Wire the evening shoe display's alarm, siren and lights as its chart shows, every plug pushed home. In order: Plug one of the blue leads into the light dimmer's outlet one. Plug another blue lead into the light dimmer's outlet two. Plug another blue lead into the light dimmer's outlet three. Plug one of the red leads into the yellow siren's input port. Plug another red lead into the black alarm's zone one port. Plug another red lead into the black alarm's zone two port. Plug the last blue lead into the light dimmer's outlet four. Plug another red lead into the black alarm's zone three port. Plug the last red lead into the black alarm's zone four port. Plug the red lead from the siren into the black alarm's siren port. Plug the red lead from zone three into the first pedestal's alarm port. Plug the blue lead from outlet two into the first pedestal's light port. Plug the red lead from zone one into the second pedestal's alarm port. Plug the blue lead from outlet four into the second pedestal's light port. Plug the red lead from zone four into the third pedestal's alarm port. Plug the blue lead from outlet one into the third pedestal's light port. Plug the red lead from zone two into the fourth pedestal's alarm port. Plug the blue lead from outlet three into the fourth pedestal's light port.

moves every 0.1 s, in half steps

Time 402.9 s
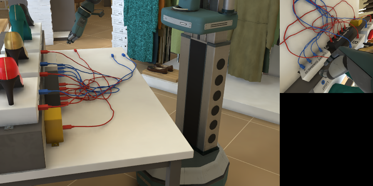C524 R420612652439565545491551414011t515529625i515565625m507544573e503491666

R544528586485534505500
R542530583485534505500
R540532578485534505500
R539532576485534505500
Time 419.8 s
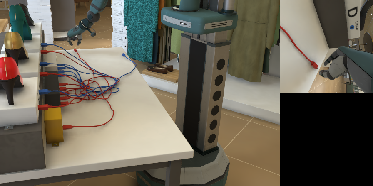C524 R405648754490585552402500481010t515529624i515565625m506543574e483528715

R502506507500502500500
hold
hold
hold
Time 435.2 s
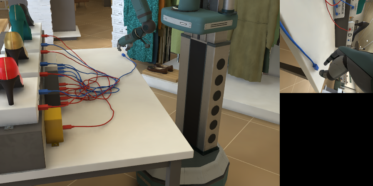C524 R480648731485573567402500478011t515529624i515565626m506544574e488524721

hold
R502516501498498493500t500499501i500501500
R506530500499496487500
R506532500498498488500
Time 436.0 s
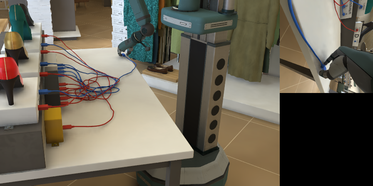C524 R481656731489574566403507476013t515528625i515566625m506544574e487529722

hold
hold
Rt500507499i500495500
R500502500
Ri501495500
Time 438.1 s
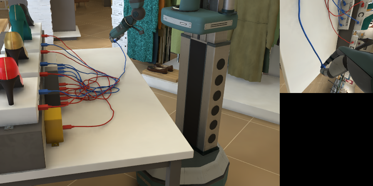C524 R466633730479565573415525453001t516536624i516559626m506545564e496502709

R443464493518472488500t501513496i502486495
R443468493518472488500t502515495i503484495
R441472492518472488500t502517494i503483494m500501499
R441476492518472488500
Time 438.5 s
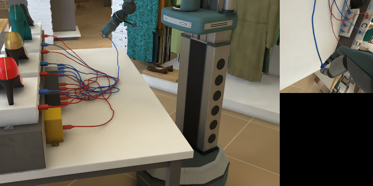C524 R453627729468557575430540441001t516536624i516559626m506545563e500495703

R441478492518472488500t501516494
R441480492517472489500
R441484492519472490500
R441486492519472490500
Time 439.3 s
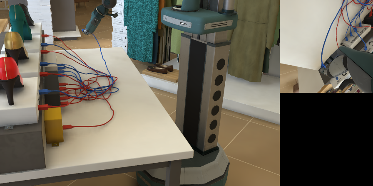C524 R425620726445543571467567434001t516537624i516559626m506545562e498495698

R435492491519472490500
R435492491519472490500
R432492493519472490500
R428494491519472490500
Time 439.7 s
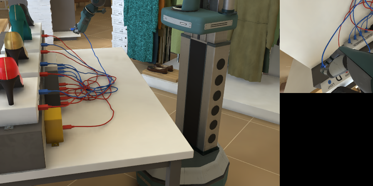C524 R410618724433538564487578439001t516537624i516559626m506545562e494499696

R424494492519472490500
R420496490519470490500
R416498491518470492500
R419502488516474493500
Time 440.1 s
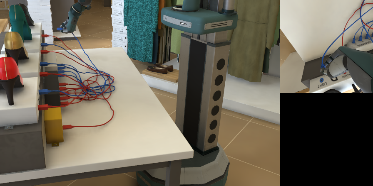C524 R392617722423535553505586449001t516537624i516559626m506545562e488506695

R430506487513478494500
R444508489510484497500
R463508490505490498500
R477506493t501510497i502487495
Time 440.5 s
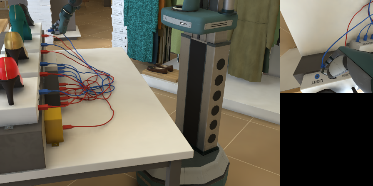C524 R381619720419535546513588455001t516537624i516559626m506545562e483514695

R487502495t500506498i501491497
R493502495
hold
R500500500
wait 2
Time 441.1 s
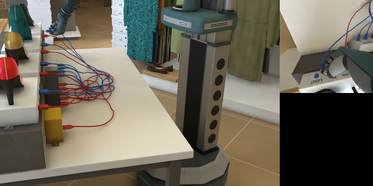C524 R380619719418535546512588455002t516536624i516559626m506546562e482516694

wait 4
R499500502
R493502517503500503500
R490504531505500504500
R491504533503500503500
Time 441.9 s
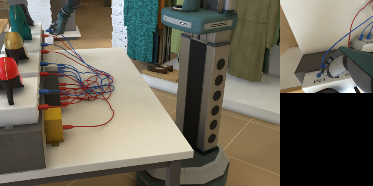C524 R379620723418533547511589456002t516536624i516559626m506546562e482517696

R493504528503500503500
R495502517
R496502509
R499500504500500500500
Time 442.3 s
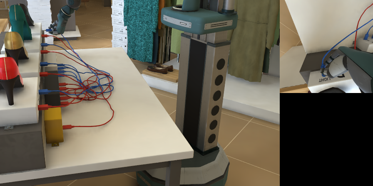C524 R377620727418531547510590458002t516536624i516559626m506546562e481519698

R499500502
hold
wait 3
R498500499502498501500
R494502498504496501500
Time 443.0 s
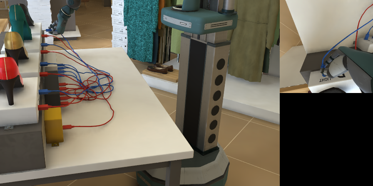C524 R377620727417531547510590458002t516536624i516559626m506546562e481520698

R491502496
R488500497
R490500498500500500500
R491500496
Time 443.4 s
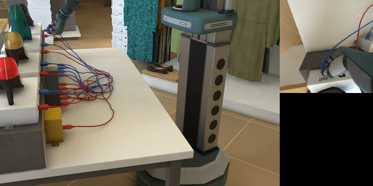C524 R375621727417530546510591459002t516536624i516559626m506546562e480521697

R493498497
R494498498
R496500499
hold
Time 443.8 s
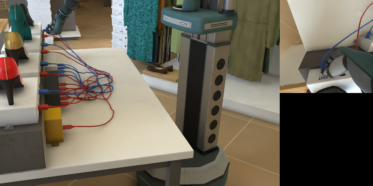C524 R374621726416530546510591459002t516536624i516559626m506546562e480522697

hold
Rt500508498i502489497
R498500499501500498500t500512496i502486495m500499501
R494500500500498496500t501519493i504479491
R490498498500498496500t502525489i505473487
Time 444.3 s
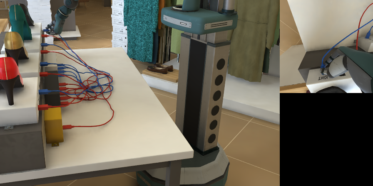C524 R373621726417531546511591459000t516536624i516558626m507545563e480522697

R486498499500498496500t502528488i505471486
R484498498500496494500
R482496497500496494500m500501499
R479496498501496496500t501526488
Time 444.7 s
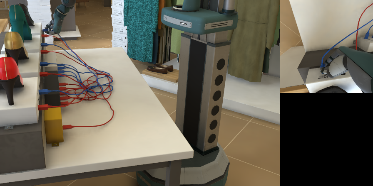C524 R372620726417535544516590459000t518537624i517558626m507545563e479524697

R480498496501498498500
R482498497501498498500
R486496499501498498500
hold
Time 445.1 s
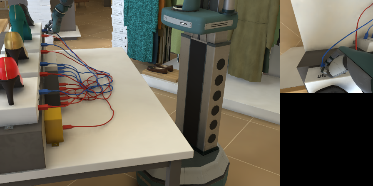C524 R371620725418537543519590460000t518538623i517559626m507546562e479526697

R486500497500500504500
R489502496499502508500
R493502497498504510500
R498502499499502508500
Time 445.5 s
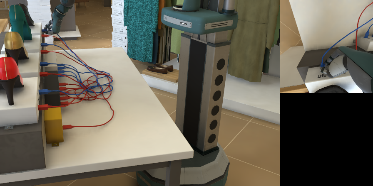C524 R371620725417534545515590459000t518538623i517559626m507546562e479525697

R504504500500502506500
R506504500500502506500
R506502502500502506500
hold
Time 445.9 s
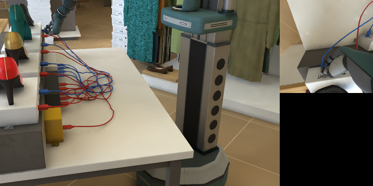C524 R372621725416530546510591459000t517538623i517559626m507546562e479523697

hold
R500500500t501520492i504477490
Rt500507498i501492498
R498500499t500499500i501501500
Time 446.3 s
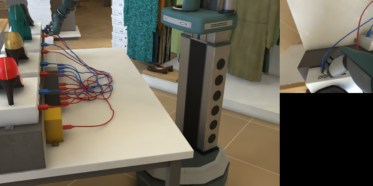C524 R372621726416530546510591459001t516537624i515560626m507545562e479524697

R501498498t501497500i501503500
R514494492t500495500i500505500
R529484486t499482500i499516499m500499505
R542466486t499474501i500525499m500498507
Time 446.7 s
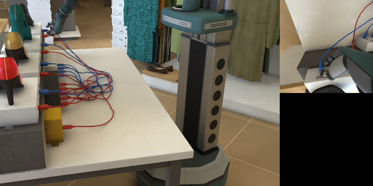C524 R376618723416530546509591459018t516525624i516571626m507545565e481520696

R550452492i499519499m500498508
R566458491501500498500m500500506
R581470485m500500505
R586472478
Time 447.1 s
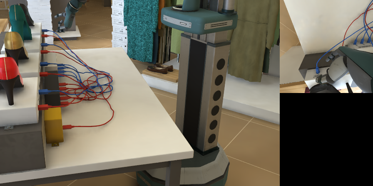C524 R391610720416530545510591459041t515508625i515586625m507543573e489505695

R585468475500498500500
R580458478
R575448480
R560448485
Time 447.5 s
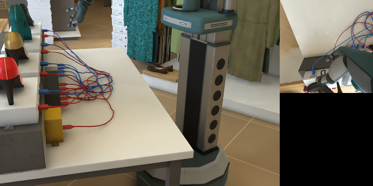C524 R408600715415529544510591459042t516508625i515586625m507543574e501491692

R543456489
R529470492501500498500
R519480495
R512488498
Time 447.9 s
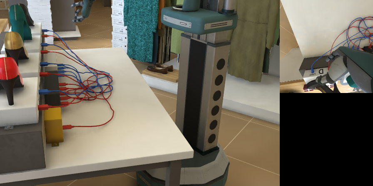C524 R414594714415530544511591459042t516508625i515586625m507543574e510484690

R505492498500500500500
R503498499
hold
hold
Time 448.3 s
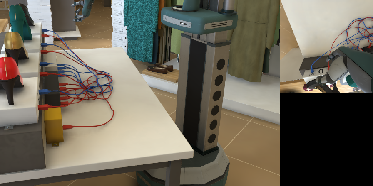C524 R415593713415530544511590459042t516508625i515586625m507543574e511483690

hold
hold
hold
hold
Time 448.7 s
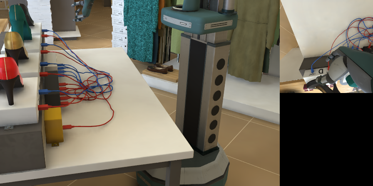C524 R414593713415530544511590459042t516508625i515586625m507543574e511483690

hold
hold
hold
hold
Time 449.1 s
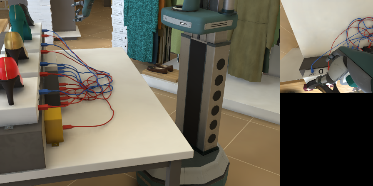C524 R414593713415530544511590459042t516508625i515586625m507543574e511483690

done
